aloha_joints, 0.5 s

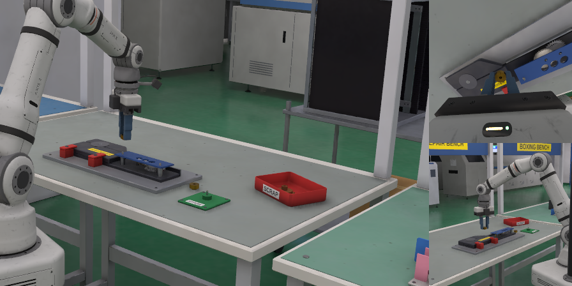R joints -30 21 99 1 61 -143, 508 259 90, -1 1 -100, -13 -99 -1, 23. Torso joints 385. Camera -448 -1467 592, 57 78 -25, 81 -58 5
[-0.518, 0.369, 1.725, 0.016, 1.057, -2.503, 0.21, 0.385]

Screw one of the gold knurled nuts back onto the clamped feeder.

[-0.454, 0.249, 1.927, 0.011, 0.984, -2.809, 0.00, 0.385]
